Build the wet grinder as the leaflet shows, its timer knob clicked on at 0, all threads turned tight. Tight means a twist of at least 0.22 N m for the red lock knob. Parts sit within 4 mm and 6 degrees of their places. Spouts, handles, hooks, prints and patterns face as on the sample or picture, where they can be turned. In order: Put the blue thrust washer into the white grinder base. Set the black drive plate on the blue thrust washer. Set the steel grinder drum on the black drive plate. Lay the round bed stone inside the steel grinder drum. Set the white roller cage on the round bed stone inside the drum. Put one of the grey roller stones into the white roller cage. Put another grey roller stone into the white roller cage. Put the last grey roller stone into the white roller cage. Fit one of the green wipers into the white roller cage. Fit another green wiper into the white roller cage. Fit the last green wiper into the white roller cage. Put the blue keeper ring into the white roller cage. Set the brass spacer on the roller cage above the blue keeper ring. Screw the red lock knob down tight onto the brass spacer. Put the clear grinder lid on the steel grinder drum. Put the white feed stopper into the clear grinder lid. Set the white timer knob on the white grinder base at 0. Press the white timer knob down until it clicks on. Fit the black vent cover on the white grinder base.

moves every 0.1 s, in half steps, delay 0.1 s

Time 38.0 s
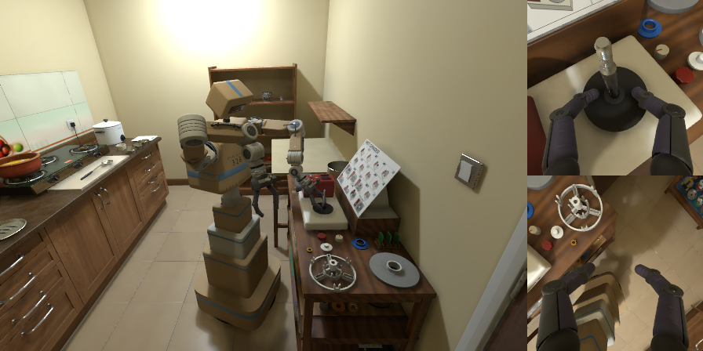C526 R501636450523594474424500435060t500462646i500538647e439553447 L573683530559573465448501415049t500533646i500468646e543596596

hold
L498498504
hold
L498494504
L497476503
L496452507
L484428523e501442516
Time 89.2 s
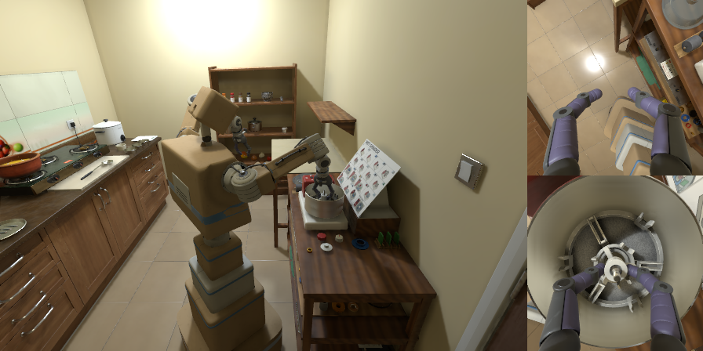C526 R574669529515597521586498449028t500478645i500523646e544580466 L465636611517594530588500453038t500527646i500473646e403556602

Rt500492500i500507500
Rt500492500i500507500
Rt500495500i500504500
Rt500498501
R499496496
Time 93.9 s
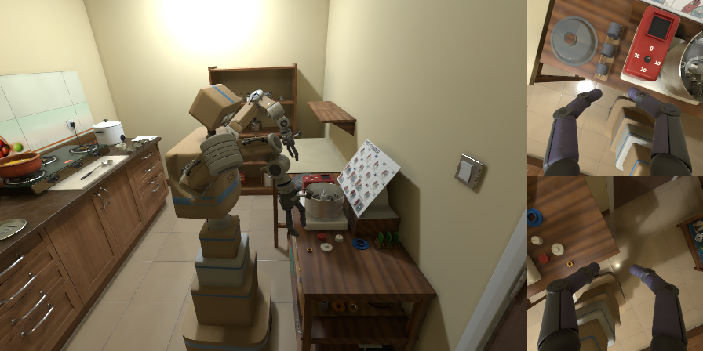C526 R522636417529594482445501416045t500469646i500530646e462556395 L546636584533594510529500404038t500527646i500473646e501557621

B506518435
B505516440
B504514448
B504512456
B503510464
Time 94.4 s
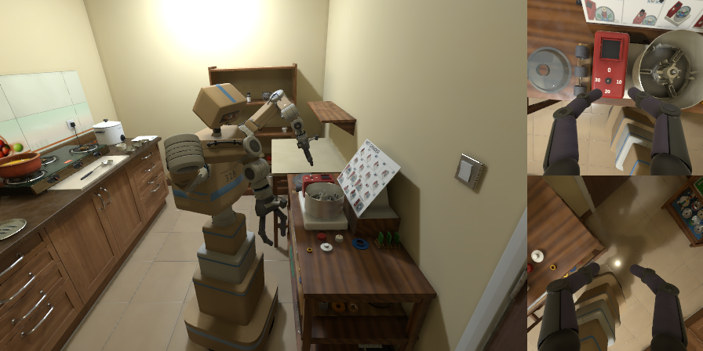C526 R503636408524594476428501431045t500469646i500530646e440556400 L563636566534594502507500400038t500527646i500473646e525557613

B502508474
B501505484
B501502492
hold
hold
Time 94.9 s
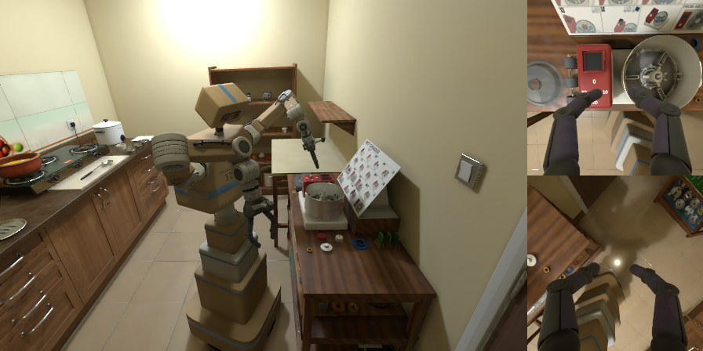C526 R497636406522594474423501436045t500469646i500530646e435556402 L568636560534594500500500400038t500527646i500473646e532557610

hold
hold
L483506511501500501500t500511500i500490500e496496501
L468516521503500506500t500513500i500487500e490492507
L449528534505500512500e491498514
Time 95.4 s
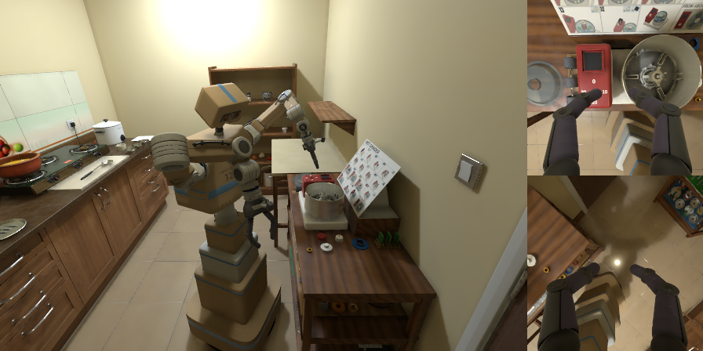C526 R497636406522594474423501436045t500469646i500530646e435556402 L566637561533594501500501400048t500533646i500468647e530556611

L435536542508500514500
L427544548509500519500
L429550550512498522500
L437556547516498526500
L445560546516500529500
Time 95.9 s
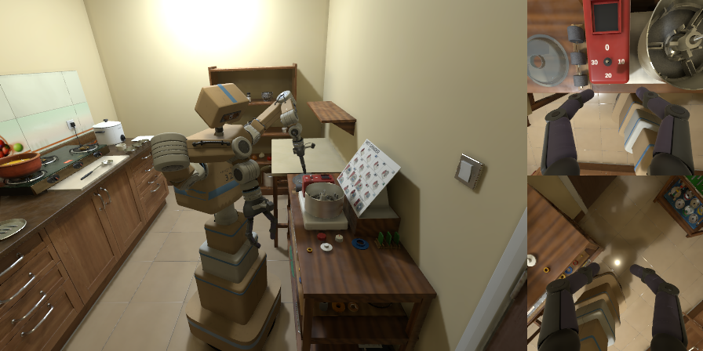C526 R497636406522594474423501436045t500469646i500530646e435556402 L549649572518598508500509400063t500540646i500460646e532560615

L453566552512500524500
L463570557508500517500
L475574564507500510500
L491574566504500507500
L510572570
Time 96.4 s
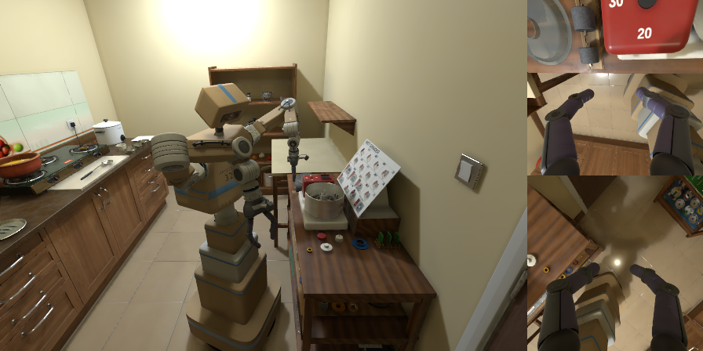C526 R497636406522594474423501436045t500469646i500530646e435556402 L539668587501598517498517402063t500540646i500460646e535574622

L527562570
L543546567
L550532563e477548546
L545518548
L533506532
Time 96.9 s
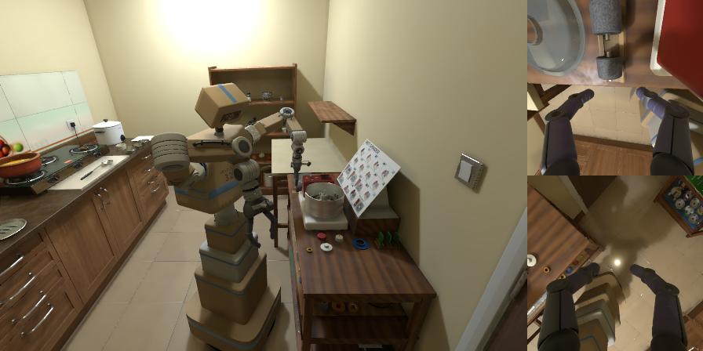C526 R497636406522594474423501436045t500469646i500530646e435556402 L548682605499598517498517402063t500540646i500460646e530588635

L518498513
hold
hold
hold
hold
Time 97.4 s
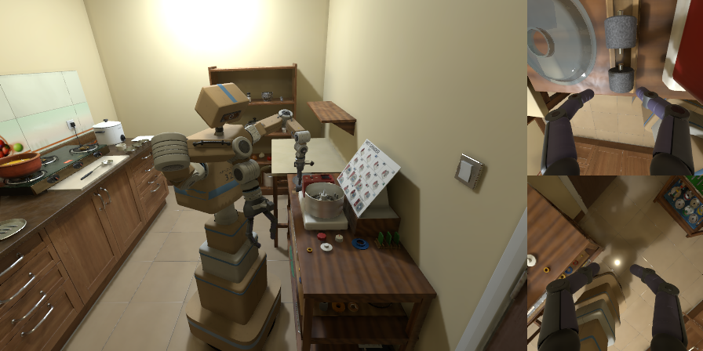C526 R497636406522594474423501436045t500469646i500530646e435556402 L551682607500598518497518402063t500540646i500460646e529588635

hold
L500496497
hold
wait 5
L497518497
L497542497499498499500e510528493
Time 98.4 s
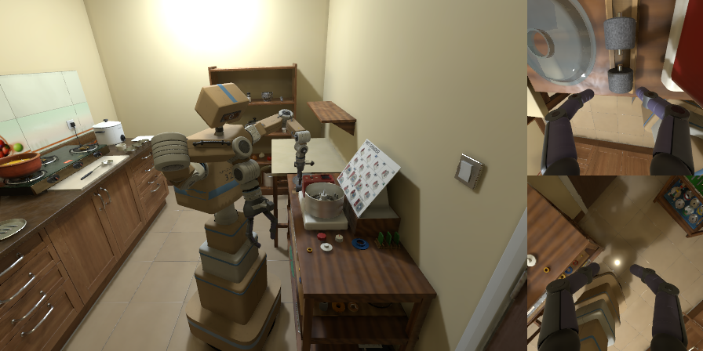C526 R497636406522594474423501436045t500469646i500530646e435556402 L552684607500598517498517402063t500540646i500460646e530589635

L497556500e512542492
L496558501e512542492
L497544500e510528490
L497528500e507518496
L497512500e503508497
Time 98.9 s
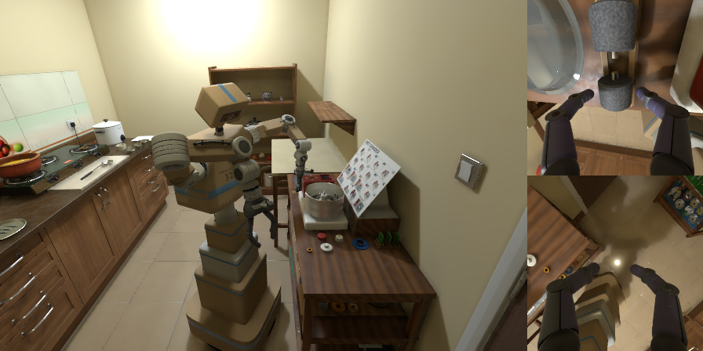C526 R497636406522594474423500436045t500469646i500530646e435556402 L552697607500598517498517402063t500540646i500460646e532597633

Le501502499
hold
hold
Lt500495500i500505500
hold
Lt500495500i500505500
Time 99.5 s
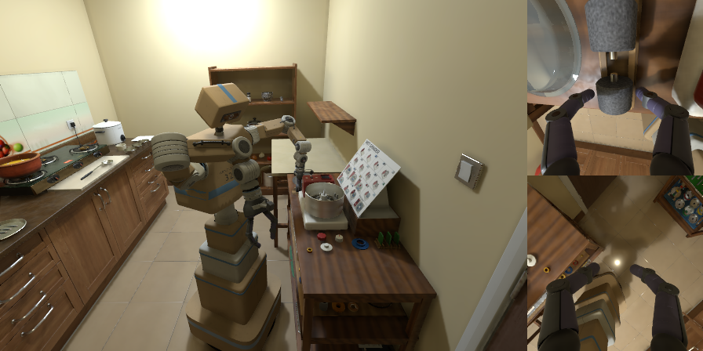C526 R497636406522594474423501436045t500469646i500530646e435556402 L552698607501599517498517401057t500536646i500463646e532597633

Lt500495500i500505500
Lt500495500i500505500
Lt500495500i500505500
Lt500499500i500501500
Lt500480494i500528492
Lt500463483i500551473
Lt500452472i500562455
hold
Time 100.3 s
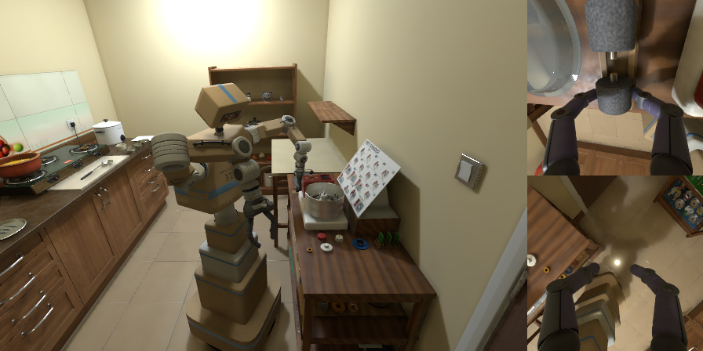C526 R497636406522594474423500436045t500469646i500530646e435556402 L552698607501599517498517401043t500529645i500469646e532597633

Lt500453472i500562454
Lt500454473i500563454
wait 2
L499482499
L496466498
L482454489
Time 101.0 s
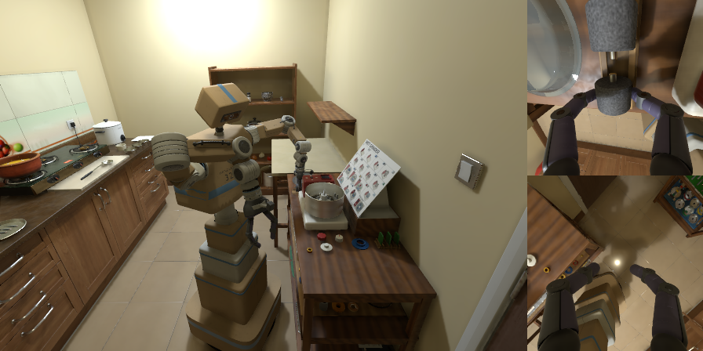C526 R497636406522594474423500436045t500469646i500530646e435556402 L552696607501599517498517401043t500528645i500469646e531596634

L467446476500502503500
L452432460498502507500
L448424450498502507500
L448418442497504508500e517454471
L457418439495506510500e517440462
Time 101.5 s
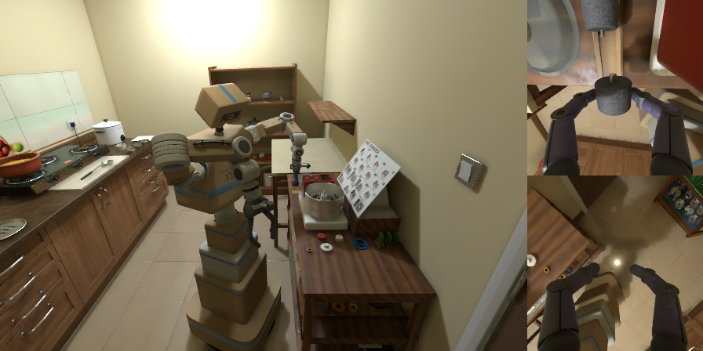C526 R497636406522594474423500436045t500469646i500530646e435556402 L542680598498599515496515401043t500528645i500469646e532589632

L468414437495510510500e514424454
L480412431495512510500e510412447
L496416428494512508500e505418446
L510418423491516505500e499424443
L524426423491518503500e498434442
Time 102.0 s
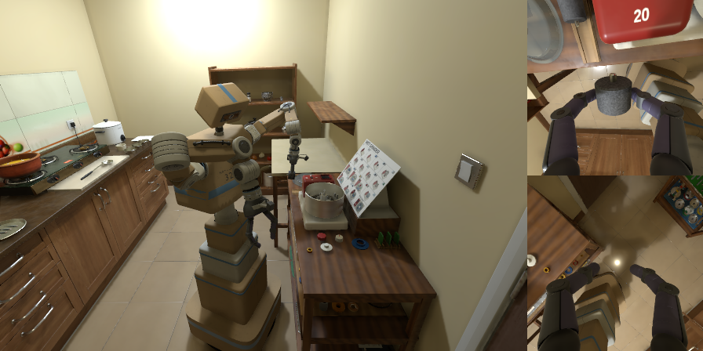C526 R497636406522594474423500436045t500469646i500530646e435556402 L537659580492599511486510401043t500528645i500469646e534569620

L538432421490520498500e499444438
L548446417490524495500e505460435
L554460417490524495500e511474430
L557478414492524494500e515486426
L557494411490526493500e518496420
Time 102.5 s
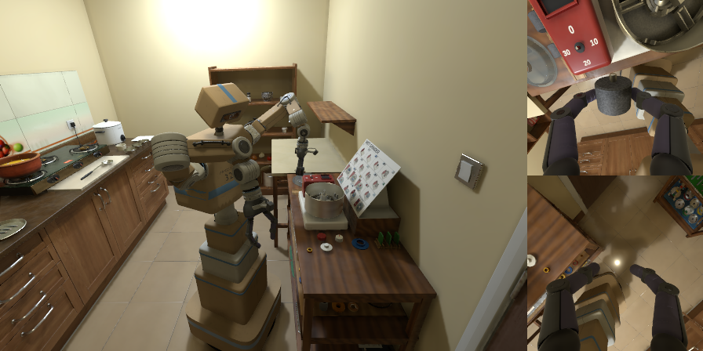C526 R497636406522594474423500436045t500469646i500530646e435556402 L550645559496600505467503406043t500528645i500469646e536559603

L547512415492524494500e521510423
L537524419493522496500e524524426
L523526440494516497500
L513520461496510498500
L505508482
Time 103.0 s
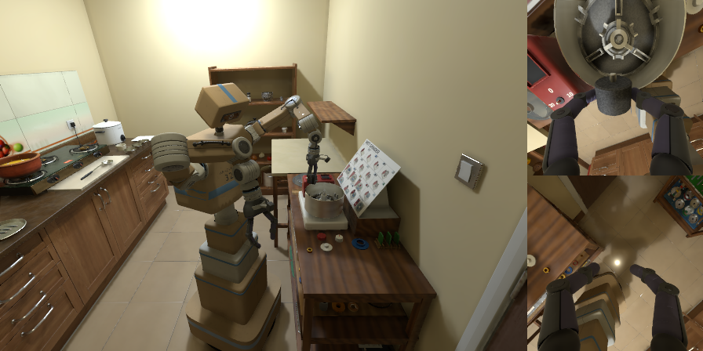C526 R497636406522594474423501436045t500469646i500530646e435556402 L560650539499600500450500414043t500528645i500469646e541563587

hold
L499498501
hold
hold
hold
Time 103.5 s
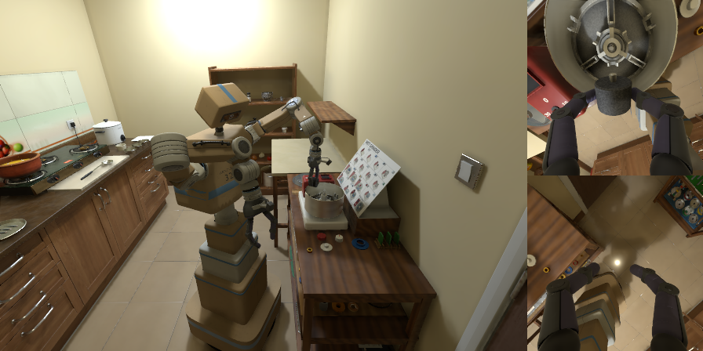C526 R497636406522594474423501436045t500469646i500530646e435556402 L561651537500600499449499414043t500528645i500469646e541563586

L497496503
L497496506
hold
hold
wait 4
L497516500t500455475i500563453
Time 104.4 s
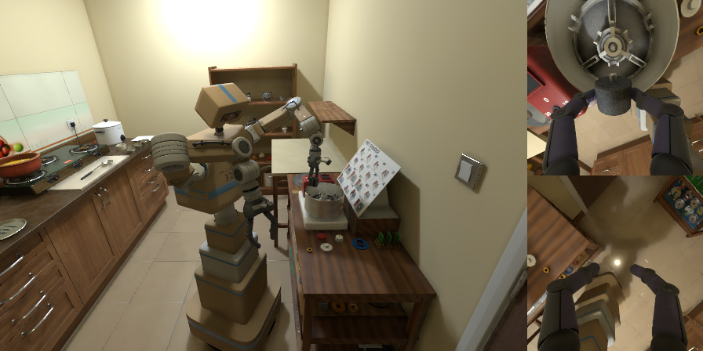C526 R497636406522594474423501436045t500469646i500530646e435556402 L561651538500600499449499414043t500528645i500469646e541563586

L497538500
L499556501
L499564501
L497562503
L497554503
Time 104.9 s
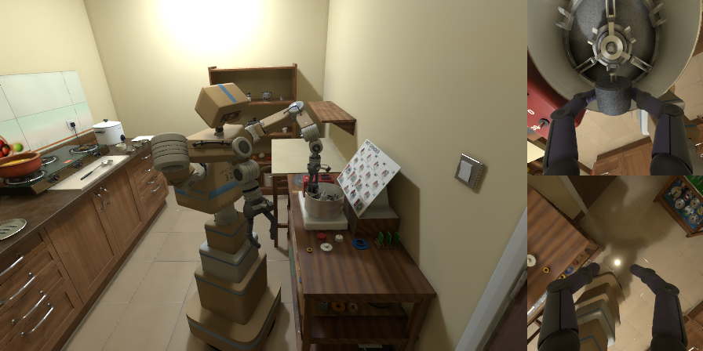C526 R497636406522594474423501436045t500469646i500530646e435556402 L561664537499600500449499414043t500528645i500469646e545572585

L497540503500502497500
L499526501
L499518501
L497516503
L497514503
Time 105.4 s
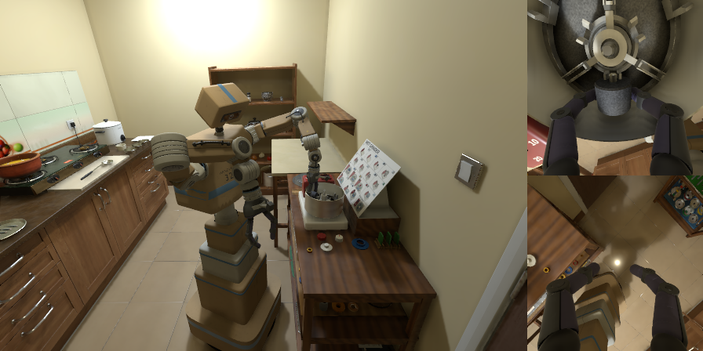C526 R497636406522594474423501436045t500469646i500530646e435556402 L561674537501600500448500415043t500528645i500469646e547577583

L499512501
L499506501
hold
hold
Lt500464483i500554469
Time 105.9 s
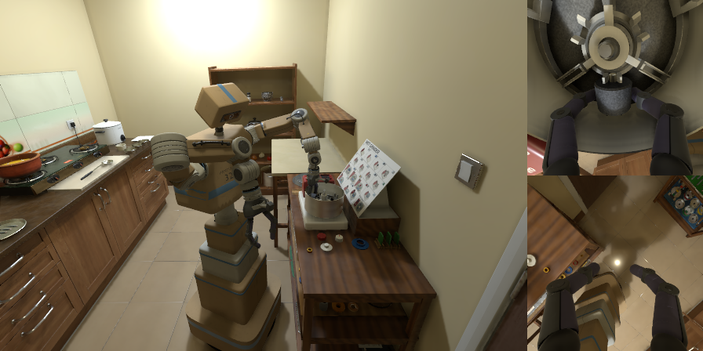C526 R497636406522594474423501436045t500469646i500530646e435556402 L561676537501600500448500415043t500528645i500469646e547578583

L499498501t500487496i500522494
L499496501t500501500i500499500
L499494501t500503500i500497500
Lt500504500i500496500
Lt500513500i500490500
Lt500512501i500491500
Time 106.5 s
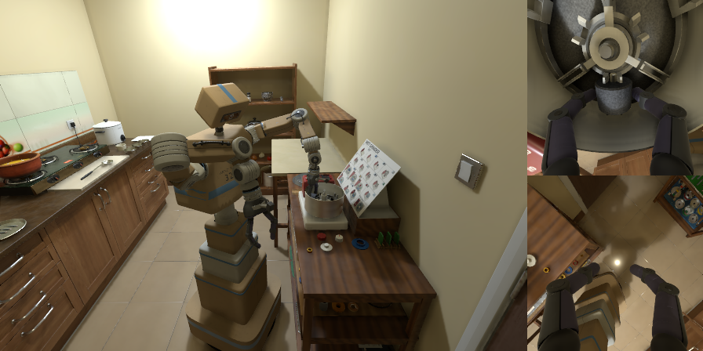C526 R497636406522594474423501436045t500469646i500530646e435556402 L561676537501600500448500415057t500536645i500463646e547578583

Lt500508501i500495500
hold
hold
L497476503
L499452501
L497422500t500499500
